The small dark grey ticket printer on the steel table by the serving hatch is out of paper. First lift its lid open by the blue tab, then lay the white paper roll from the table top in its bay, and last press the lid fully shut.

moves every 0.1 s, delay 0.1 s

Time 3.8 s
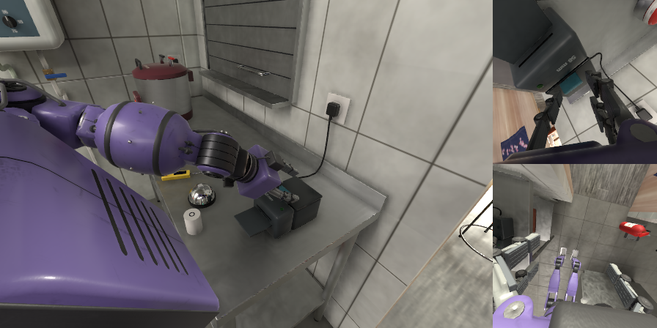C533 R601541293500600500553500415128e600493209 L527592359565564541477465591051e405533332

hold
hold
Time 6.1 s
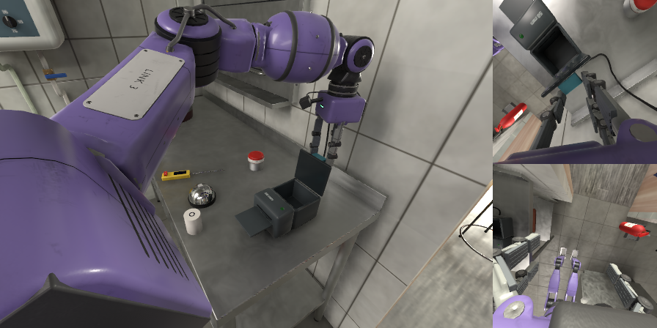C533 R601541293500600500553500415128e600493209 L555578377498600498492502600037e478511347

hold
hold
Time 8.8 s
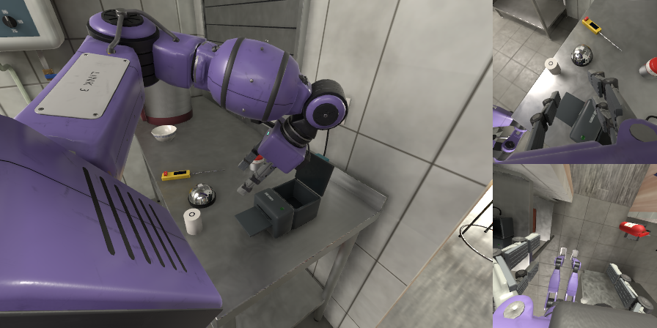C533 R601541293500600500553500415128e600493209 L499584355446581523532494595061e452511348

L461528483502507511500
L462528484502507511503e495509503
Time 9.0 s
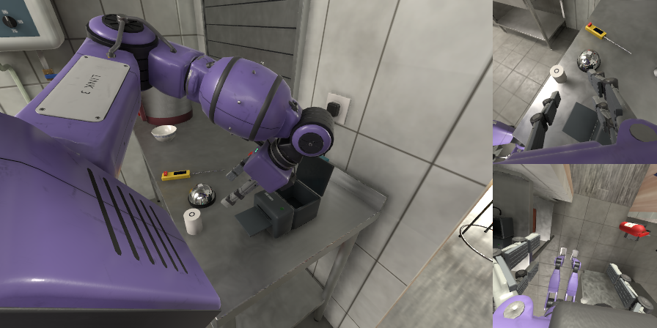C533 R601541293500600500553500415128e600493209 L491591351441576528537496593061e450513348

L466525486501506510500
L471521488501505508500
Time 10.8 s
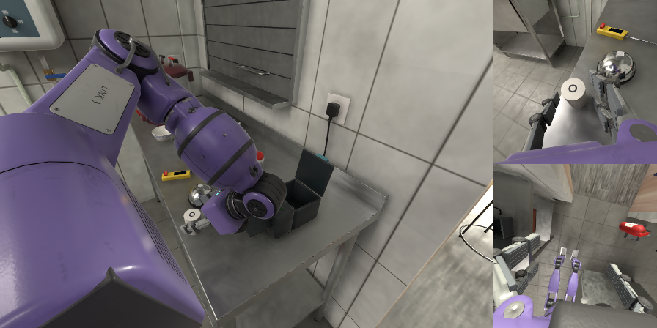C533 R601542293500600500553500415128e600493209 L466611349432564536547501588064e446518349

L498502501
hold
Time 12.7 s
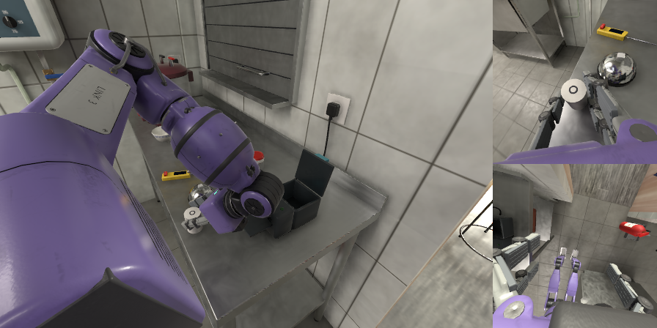C533 R601542293500600500553500415128e600493209 L466610349433565536547500588041e445519349

L514480502496503496500
L522479504493504493500
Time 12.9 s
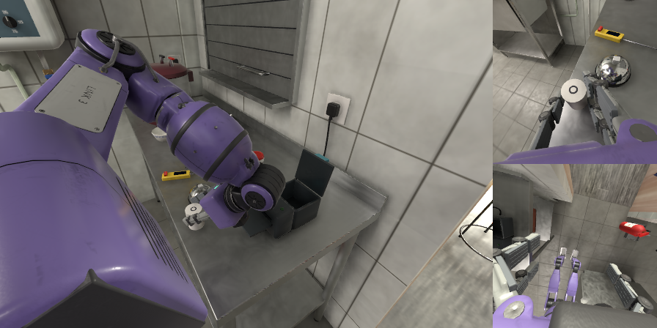C533 R601542293500600500553500415128e600493209 L468606349435567536548501587041e441518348

L530478505491506491500
L535478506490507489500
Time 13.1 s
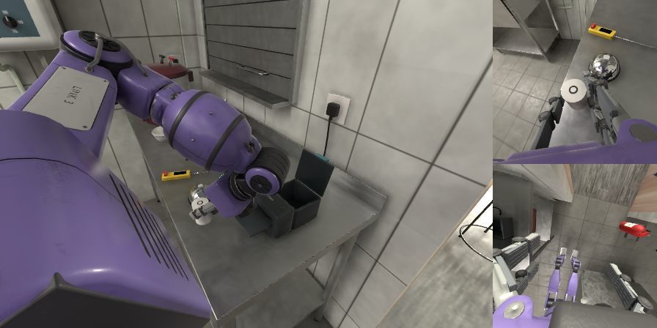C533 R601542293500600500553500415128e600493209 L474601350441573534552503585041e437518347

L537478507489508488500
L538478507489508488500
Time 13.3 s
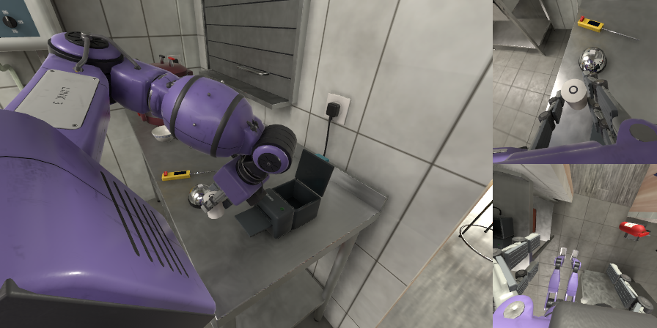C533 R601542293500600500553500415128e600493209 L482596352449581530557505582041e435518346

L538478506489508488500
L538479506489508488500
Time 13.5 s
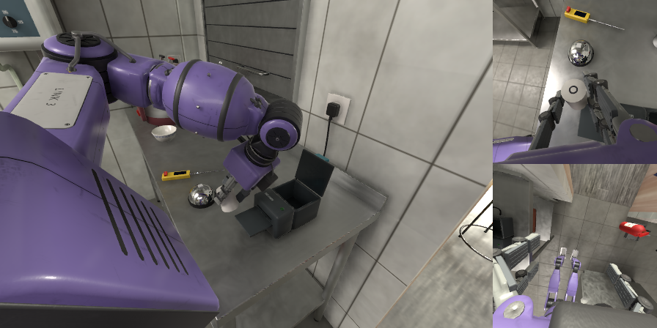C533 R601542293500600500553500415128e600493209 L490591353459587526563507578041e434519346

L537479507489508487500
L538480507489508487500
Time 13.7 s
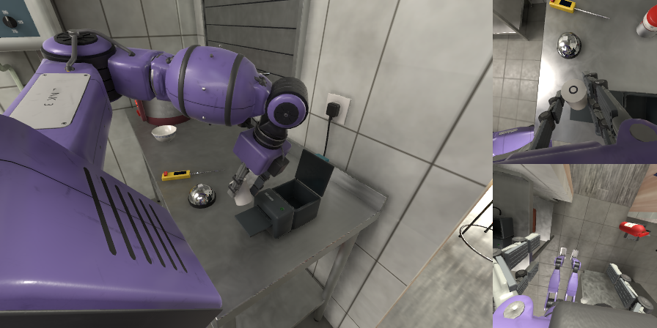C533 R601542293500600500553500415128e600493209 L499586355469593520568507573041e434518346

L538486509489507487500
L539493511489507488500
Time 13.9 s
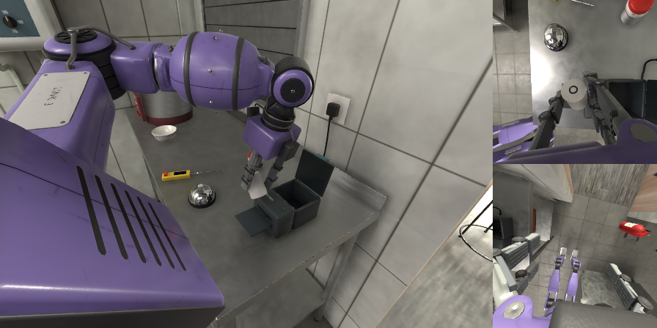C533 R601542293500600500553500415128e600493209 L507582356479597513573507568041e435518346

L539501513489508488500
L539507514489508487500
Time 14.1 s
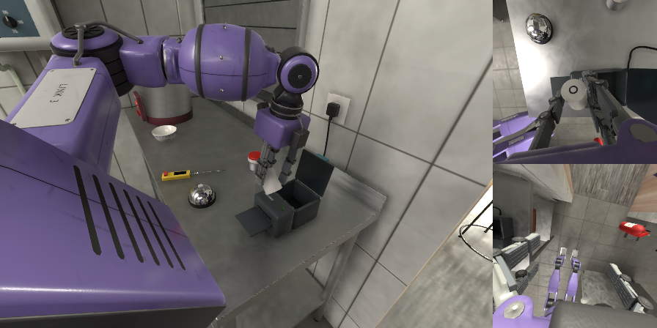C533 R601542293500600500553500415128e600493209 L516581359488599505577506563041e438516347

L536509514490507488500
L531508513492506490500
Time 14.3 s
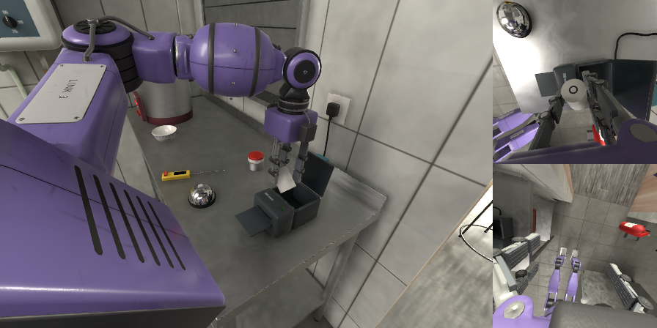C533 R601542293500600500553500415128e600493209 L525583362498600496582504558041e442514347

L522506509495504492500
L512504505497502495500
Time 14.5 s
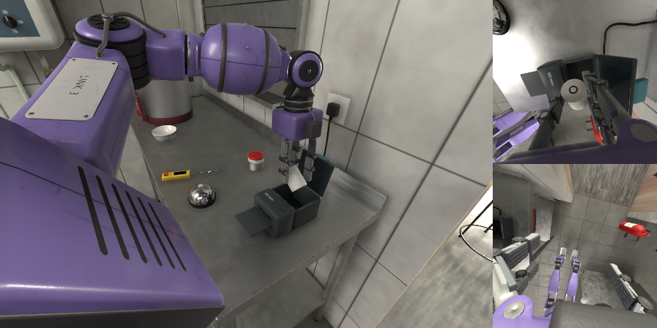C533 R601542293500600500553500415128e600493209 L531584365504599490584502554041e447513348

L505502502
hold
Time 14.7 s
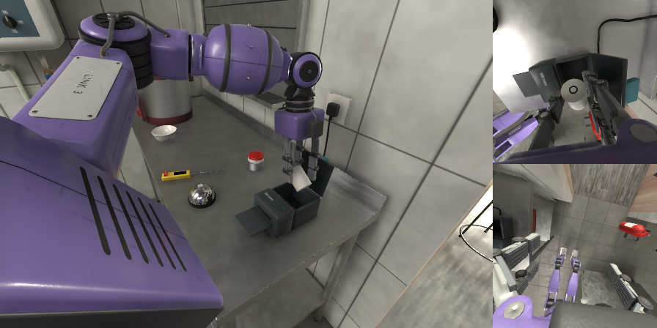C533 R601542293500600500553500415128e600493209 L533585366507599488585500553041e449512348

hold
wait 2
L499501500
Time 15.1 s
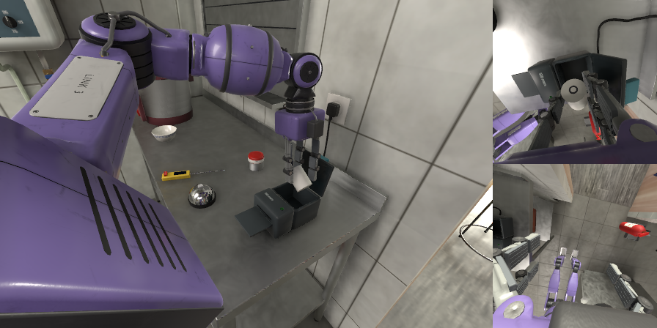C533 R601542293500600500553500415128e600493209 L533585366507599489585500553041e449512348

hold
L499500500
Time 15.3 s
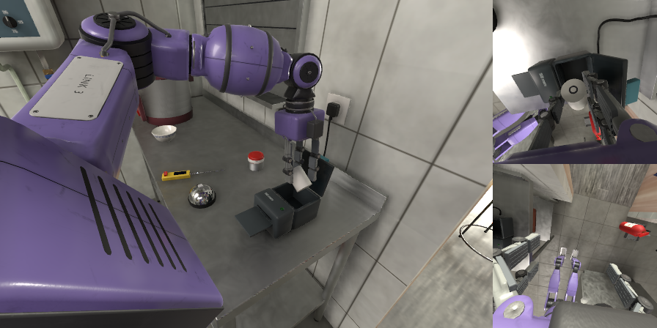C533 R601542293500600500553500415128e600493209 L533585366507599489585500553041e449512348

hold
hold
L501505500
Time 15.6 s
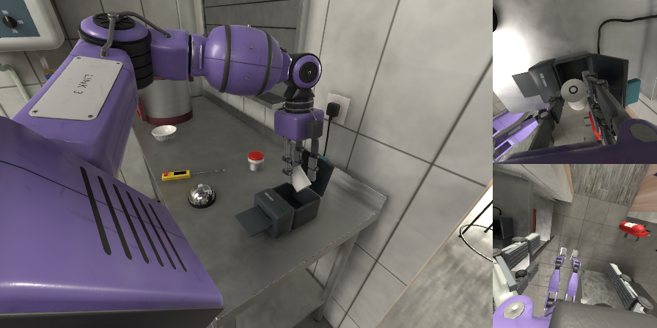C533 R601542293500600500553500415128e600493209 L533585366507599489585500553041e449513348

L502511501
L502519502
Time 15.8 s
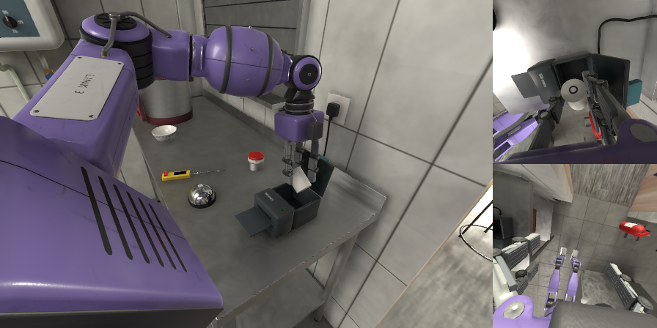C533 R601542293500600500553500415128e600493209 L533587366507599489585500553041e449513348

L503525502
L502526501
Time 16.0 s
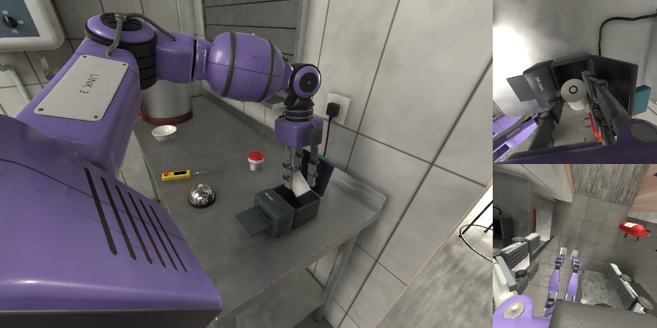C533 R601542293500600500553500415128e600493209 L534591366507599488585500553041e450513348

L501525500
L501524500
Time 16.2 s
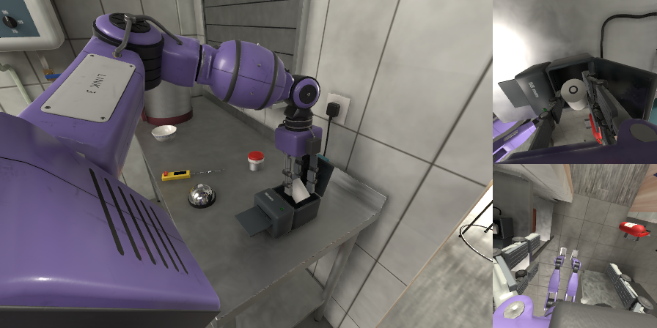C533 R601542293500600500553500415128e600493209 L534597366507599488585500553041e452513349

L500522500
L499519501502500501500
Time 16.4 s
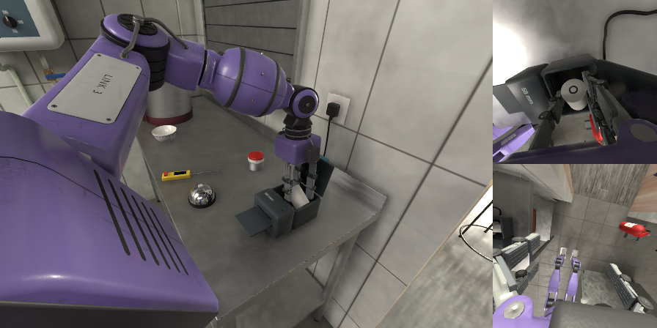C533 R601542293500600500553500415128e600493209 L534603366507599488585500553041e454513349

L499517501504500502500
L499515501505500503500
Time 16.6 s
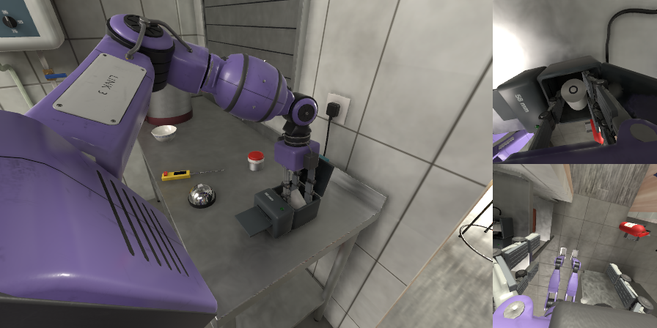C533 R601542293500600500553500415128e600493209 L534607367506599490585500553041e456513349

L499512501505500503500
L499515502504500503500
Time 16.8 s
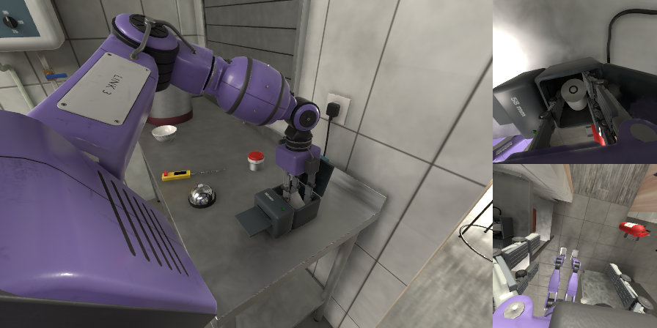C533 R601541293500600500553500415128e600493210 L535609367504600494585500553042e458513350

L498519502503500502500
L498518501502500502500
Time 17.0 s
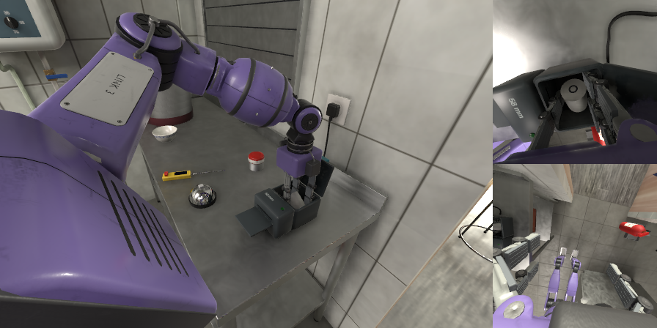C533 R601541293500600500553500415128e600493210 L535610368503600496585499553043e459513350

L499512500
L499505499
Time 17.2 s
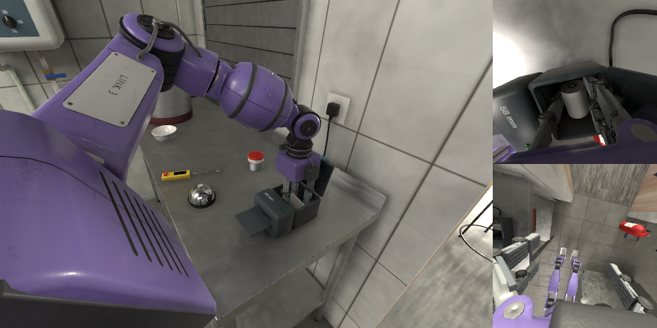C533 R601542293500600500553500415128e600493209 L534613367502600497585499553042e460513349

hold
hold
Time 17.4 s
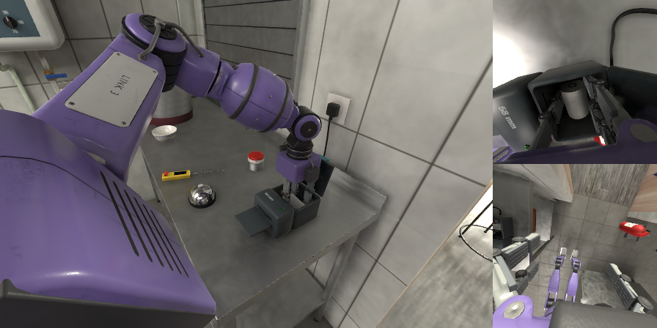C533 R601542293500600500553500415128e600493209 L534614367502600497585499553041e461513350

L499503500
L500500500500500500500
hold
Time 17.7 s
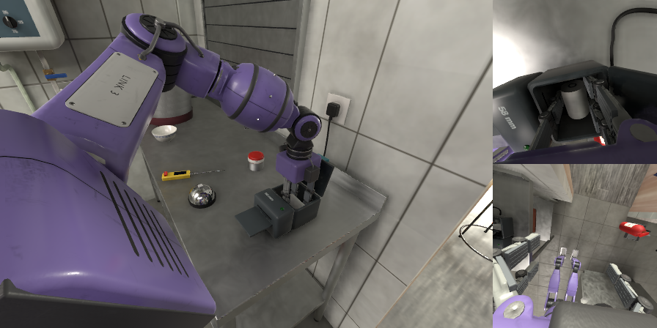C533 R601542293500600500553500415128e600493209 L534614367502600497585500553041e461513349

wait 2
L500500500500500500510
L500500500500500500506
hold
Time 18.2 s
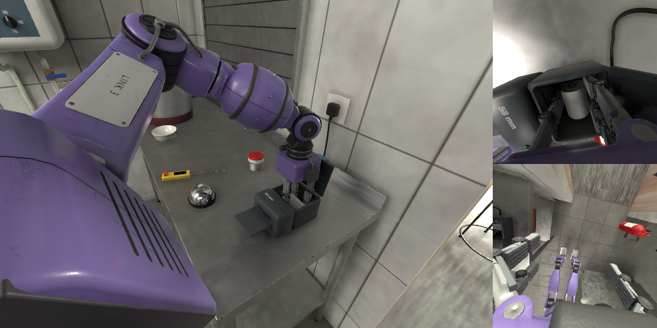C533 R601542293500600500553500415128e600493209 L534614367502600497585499553041e460513349

hold
L500500500
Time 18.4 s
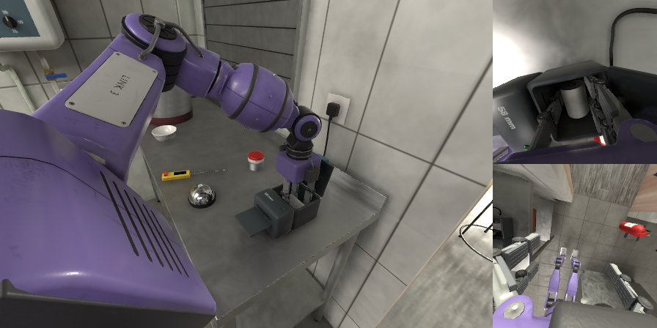C533 R601542293500600500553500415128e600493209 L534614367502600497585499553046e460513349

L500497500
L499492499500500501500
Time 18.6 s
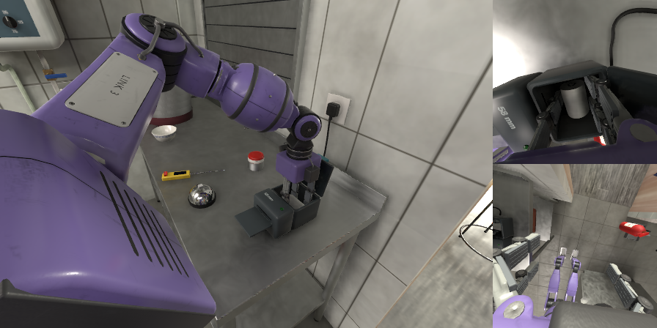C533 R601542293500600500553500415128e600493209 L534614367502600497585499553046e460513349

L499480498
L501467498
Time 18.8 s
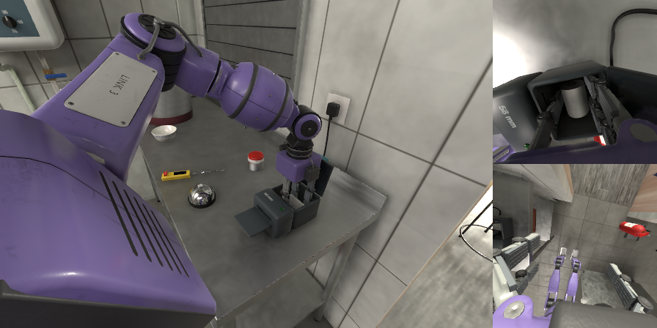C533 R601542293500600500553500415128e600493209 L534613367501600497585500553045e460513349

L500459498500502500500
L499457497500505500500
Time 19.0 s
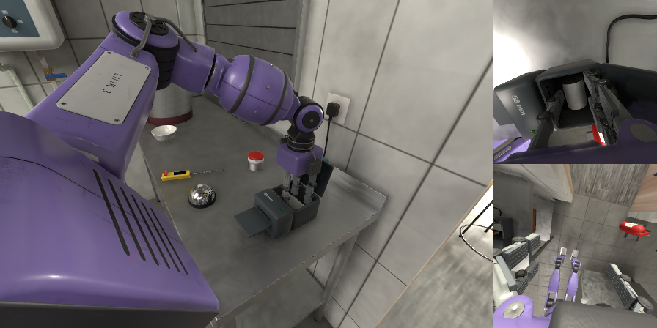C533 R601542293500600500553500415128e600493209 L534606366502600497585500553047e457512349

L497459497500509501500
L496463497500512501500
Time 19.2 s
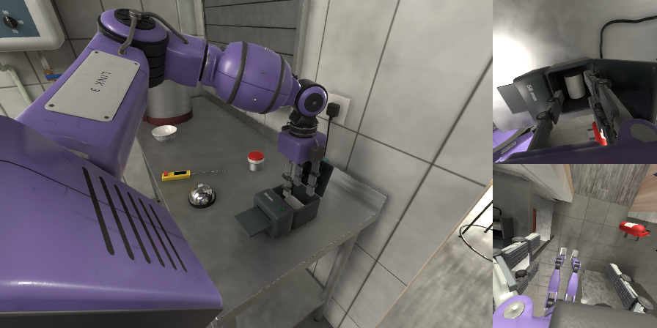C533 R601542293500600500553500415128e600493209 L534596366502600498587499550047e454511348

L495466496500515501500
L494468496500517501503
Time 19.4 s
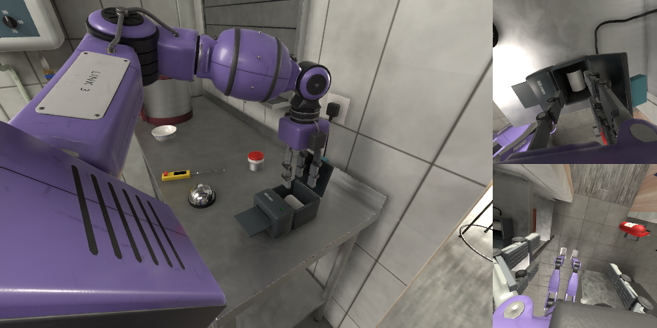C533 R601542293500600500553500415128e600493209 L533587365502600498591499542047e451511348

L498471499500517501500
L503475502499517501500
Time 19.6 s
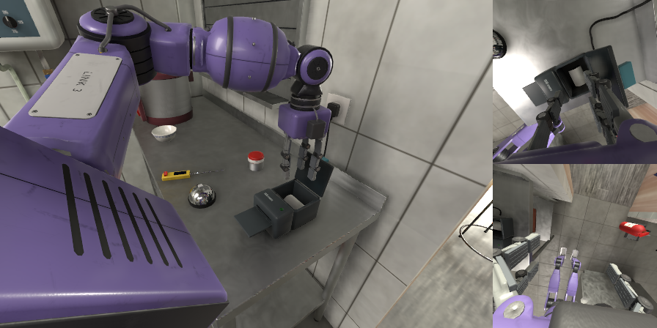C533 R601542293500600500553500415128e600493209 L532580364501600498595500530047e449511348

L511480507499518501500
L518485512500518501500
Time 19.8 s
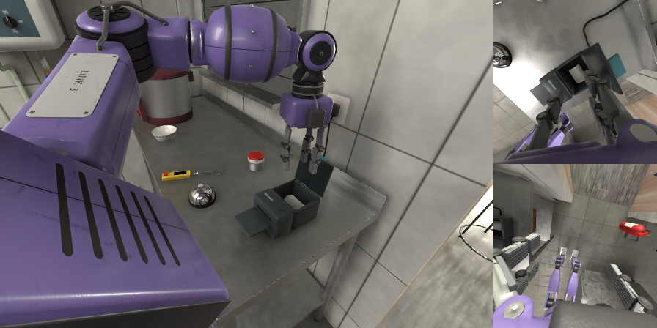C533 R601542293500600500553500415128e600493209 L532574365501600497599500517047e450510347

L523488515500517501500
L525489517500517501500e532492498
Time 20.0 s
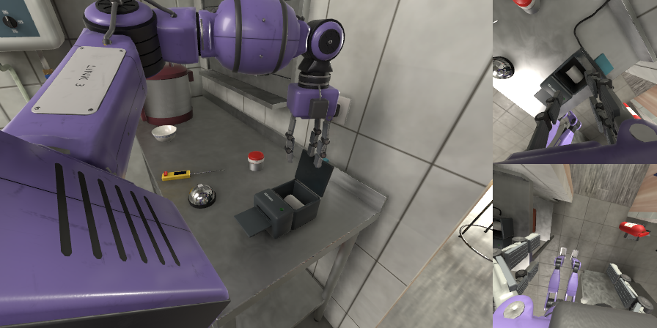C533 R601542293500600500553500415128e600493209 L536570367500600497600501503050e455507347

L526491518501517500500
L526493518501517500500
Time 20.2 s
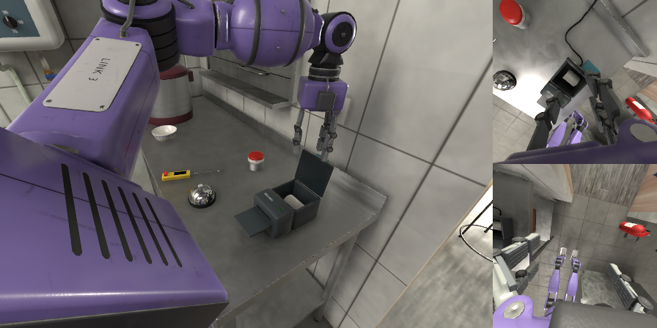C533 R601542293500600500553500415128e600493209 L542568371498600497599501489050e463505347

L525497517501517500500
L523502516501517499503
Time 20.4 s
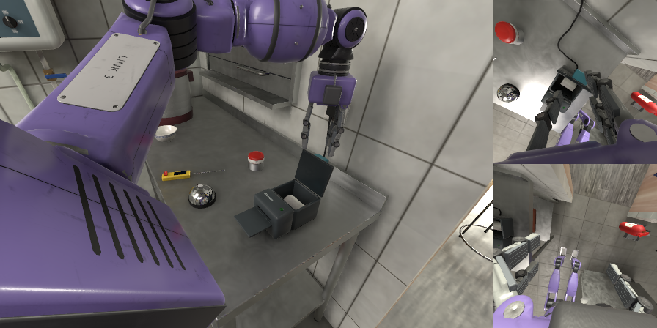C533 R601542293500600500553500415128e600493209 L548566375498600497597502476050e471504346

L520508514501516499500
L516512512501514500500
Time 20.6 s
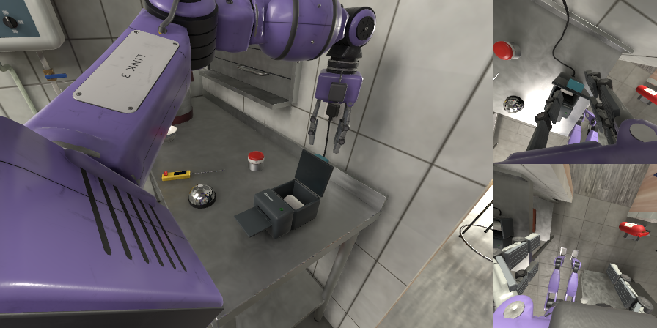C533 R601542293500600500553500415128e600493209 L553566379497600497593501464050e478504345

L511512508501510500500
L507508505501506500500
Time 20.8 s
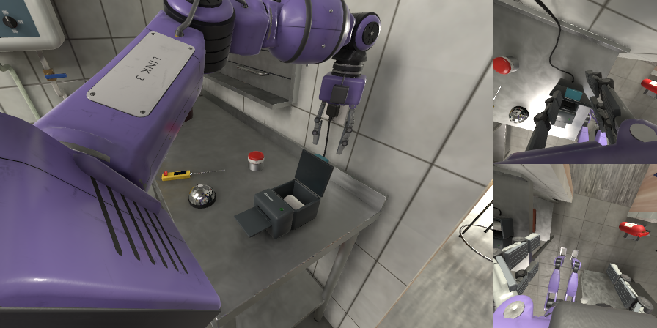C533 R601542293500600500553500415128e600493209 L556569381497600497588502453053e484505344

L503503503
hold
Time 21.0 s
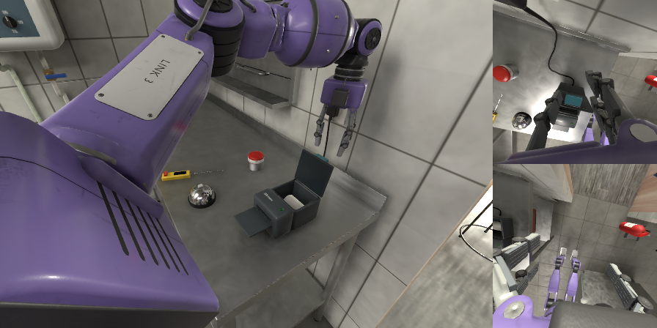C533 R601542293500600500553500415128e600493209 L558571382497600498586502449053e486506344

L500500500500500499500
hold
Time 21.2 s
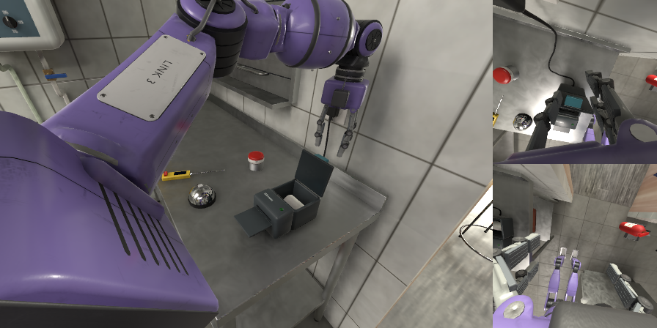C533 R601542293500600500553500415128e600493209 L558571383497600498586502449053e486506344

L500501500500500500500
L498504498
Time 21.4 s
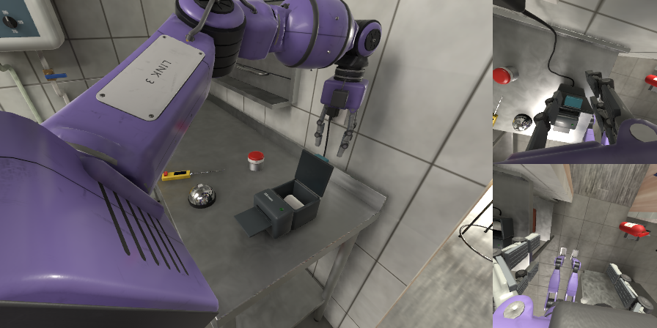C533 R601542293500600500553500415128e600493209 L558571383497600498586501449053e486506344

L496509496
L494514496
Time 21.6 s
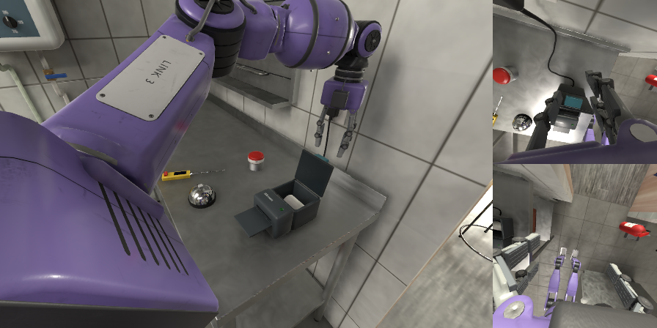C533 R601542293500600500553500415128e600493209 L558572382497600498586502449053e485506344

L492518495
L494515496
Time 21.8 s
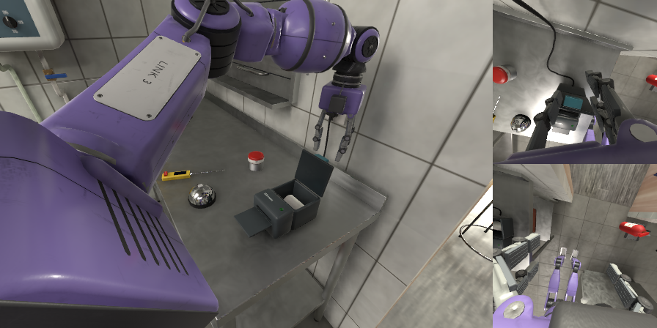C533 R601542293500600500553500415128e600493209 L557575381497600498586502449053e484506345

L496509498
L498504499
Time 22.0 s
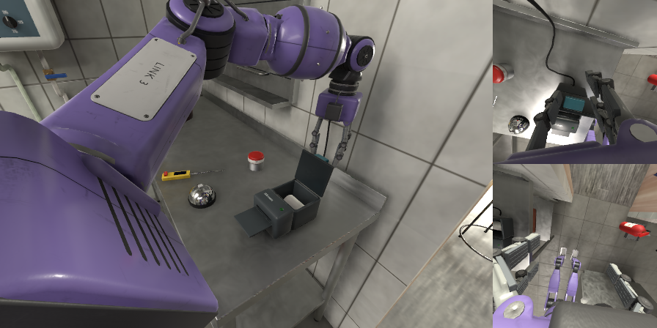C533 R601542293500600500553500415128e600493209 L555579380497600498586502449053e482507345

hold
hold
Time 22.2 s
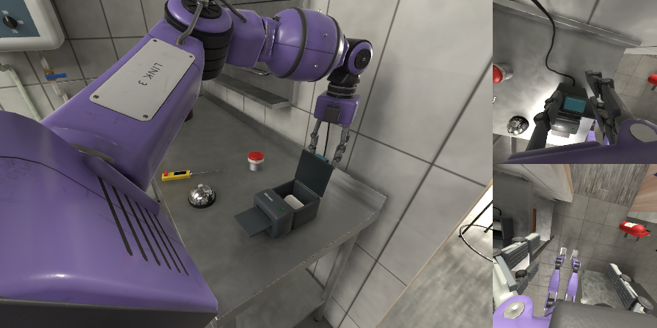C533 R601542293500600500553500415128e600493209 L555580380497600498586502449053e481507346

L500500500500500500478
hold
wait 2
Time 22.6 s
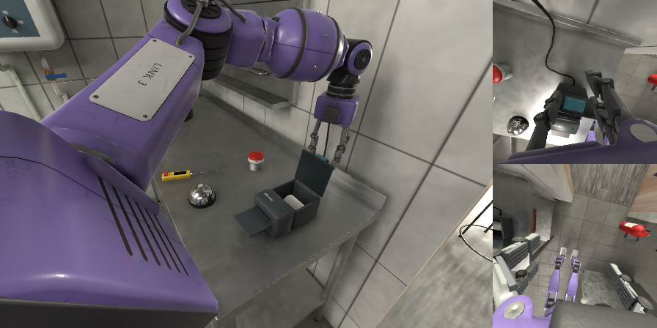C533 R601542293500600500553500415128e600493209 L555580380497600498586502449053e481507346

hold
hold
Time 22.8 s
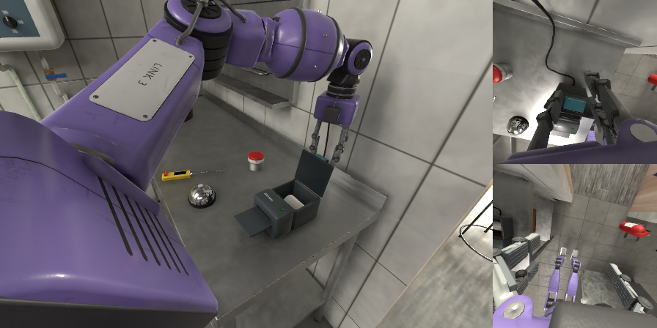C533 R601542293500600500553500415128e600493209 L555580380497600498586502449040e481507346

hold
hold
hold
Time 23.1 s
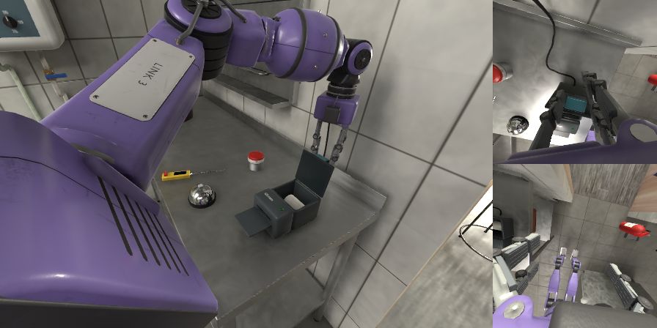C533 R601542293500600500553500415128e600493209 L555580380497600498586502449039e481507346

L501500500500501500490
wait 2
L500500500
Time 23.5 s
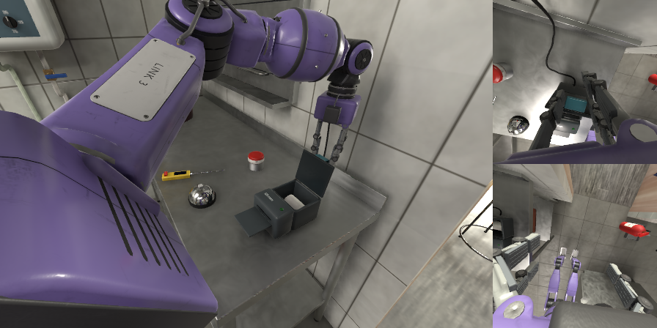C533 R601542293500600500553500415128e600493209 L555580380497600498586502448039e481507346

hold
hold
hold
